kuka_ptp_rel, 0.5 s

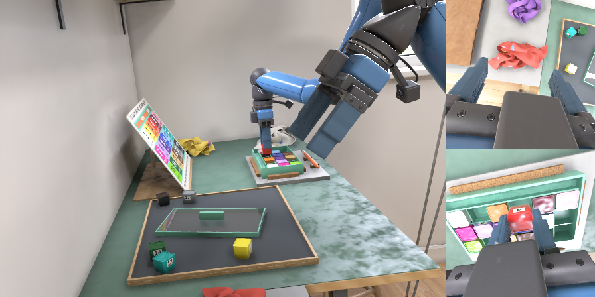R joints 69 23 77 0 -100 -57, 262 -678 93, 0 0 -100, -21 -98 0, 35. L joints -11 3 139 0 -103 0, 495 131 313, 63 -13 -77, -20 -98 0, 94. Torso joints 720. Camera 750 650 457, -24 -94 -25, -96 27 -10

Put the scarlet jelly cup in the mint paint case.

R: PTP_REL {A1 -0.35, A2 0.10, A3 -1.75, A4 -0.71, A5 1.40, A6 0.23}
R: GRIP(25.3)
